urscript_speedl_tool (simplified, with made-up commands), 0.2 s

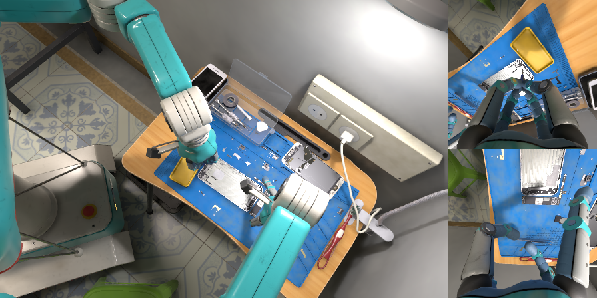R 142 704 105, 0 100 0, 99 0 16, 16, tips 0 -15 111, 93 0 111, 0 14 111, -95 0 110. L -18 688 244, 10 99 -3, -90 11 42, 4, tips 0 9 123, 9 0 123, 0 -9 123, -10 0 123. Base. Camera 785, 4 93 36, 100 -5 0

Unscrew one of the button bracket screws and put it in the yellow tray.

right: speedl(in_tool([0.000, 0.000, 0.000, 0.00, 0.00, 0.00]), a=5)
right: rq_move(223)
right: set_thumb([0.000, 0.000, 0.000])
right: set_index([0.000, 0.000, 0.000])
right: set_middle([0.000, 0.000, 0.000])
right: set_ring([0.000, 0.000, 0.000])
left: speedl(in_tool([0.002, 0.001, 0.015, 0.00, 0.00, 0.00]), a=5)
left: rq_move(255)
left: set_thumb([0.000, 0.000, 0.000])
left: set_index([0.000, 0.000, 0.000])
left: set_middle([0.000, 0.000, 0.000])
left: set_ring([0.000, 0.000, 0.000])
set_base([0.000, 0.000, 0.00])
